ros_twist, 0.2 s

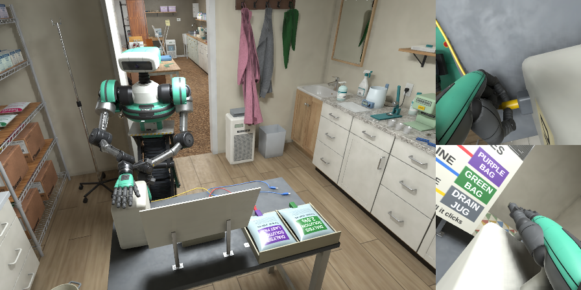R 711 -9 1017, 46 6 -88, 88 10 47, 28, tips 55 104 74, 26 141 100, 4 153 102, -18 145 98, -40 121 88. L 525 -49 838, 46 -66 -59, 25 -54 80, 1, tips 15 -35 106, 19 -57 108, 7 -45 63, -10 -43 56, -22 -42 51. Base. Camera 1615 274 1754, -88 9 -46, 10 99 -2

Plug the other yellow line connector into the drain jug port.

right_twist: {linear: {x: 0.000, y: 0.000, z: 0.000}, angular: {x: 0.00, y: 0.00, z: 0.00}}
right_gripper: {position: 0.029}
right_thumb: {thumb_x: 0.003, thumb_y: -0.007, thumb_z: 0.000}
right_index: {index_x: 0.000, index_y: 0.000, index_z: 0.000}
right_middle: {middle_x: 0.000, middle_y: 0.000, middle_z: 0.000}
right_ring: {ring_x: 0.000, ring_y: 0.000, ring_z: 0.000}
right_little: {little_x: 0.003, little_y: -0.014, little_z: 0.013}
left_twist: {linear: {x: 0.000, y: 0.000, z: 0.000}, angular: {x: 0.00, y: 0.00, z: 0.00}}
left_gripper: {position: 0.000}
left_thumb: {thumb_x: -0.010, thumb_y: 0.055, thumb_z: 0.045}
left_index: {index_x: -0.013, index_y: -0.058, index_z: 0.043}
left_middle: {middle_x: 0.000, middle_y: 0.001, middle_z: 0.016}
left_ring: {ring_x: 0.001, ring_y: 0.004, ring_z: 0.013}
left_little: {little_x: 0.000, little_y: 0.004, little_z: 0.012}
cmd_vel: {linear: {x: 0.000, y: 0.000}, angular: {z: 0.00}}
